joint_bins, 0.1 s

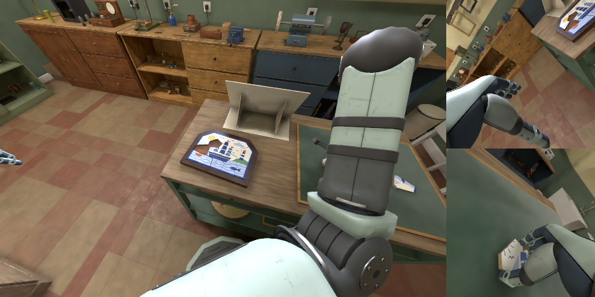R joints 138 20 -54 125 -3 18 34, 270 -574 27, 1 0 -100, 16 -99 0, 34, tips 13 7 104, 13 71 105, 5 36 55, -8 34 50. L joints 169 71 47 100 80 -29 -88, 424 376 275, 1 0 -100, -87 50 -1, 81, tips 13 10 103, 18 -89 104, 3 -90 105, -11 -90 102. Torso joints 679. Base. Head -21 53. Camera 121 -27 565, 56 -22 -80, -37 -93 0

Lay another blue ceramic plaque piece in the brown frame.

134 124 124 129 127 122 125 61 128 128 128 128 128 128 128 128 128 128 128 127 128 128 128 128 128 128 128 255 128 128 128 128 128 128 128 128 128 128 128 128 128 128 128 128 128 128
